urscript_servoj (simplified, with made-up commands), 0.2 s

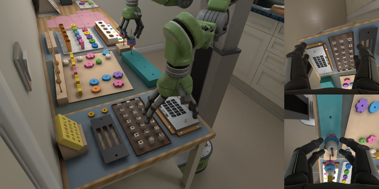R joints -8 -55 59 111 122 147 120, 289 -162 153, 4 2 -100, 98 17 4, 41, tips 19 -28 147, 18 29 147, -18 29 146, -18 -28 146. L joints 40 -32 74 68 124 143 -107, 347 424 148, 0 0 -100, 98 -18 0, 126, tips 18 74 147, 18 -74 147, -18 -74 147, -18 74 147. Torso joints 844. Base. Camera 581 799 576, -27 -72 -64, -94 34 2
right: servoj([-0.1461, -0.9664, 1.0294, 1.9387, 2.1218, 2.5683, 2.0872])
right: rq_move(172)
right: set_thumb([0.019, -0.028, 0.147])
right: set_index([0.018, 0.029, 0.147])
right: set_middle([-0.018, 0.029, 0.146])
right: set_ring([-0.018, -0.028, 0.146])
left: servoj([0.7046, -0.5543, 1.2895, 1.1918, 2.1574, 2.4996, -1.8730])
left: rq_move(0)
left: set_thumb([0.018, 0.074, 0.147])
left: set_index([0.018, -0.074, 0.147])
left: set_middle([-0.018, -0.074, 0.147])
left: set_ring([-0.018, 0.074, 0.147])
set_torso([0.844])
set_base([0.000, 0.000, 0.0000])

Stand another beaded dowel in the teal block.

right: servoj([-0.1449, -0.9700, 1.0325, 1.9400, 2.1202, 2.5704, 2.0843])
right: rq_move(176)
right: set_index([0.018, 0.027, 0.147])
right: set_middle([-0.018, 0.028, 0.147])
right: set_ring([-0.018, -0.028, 0.147])
set_base([0.000, 0.000, -0.0001])
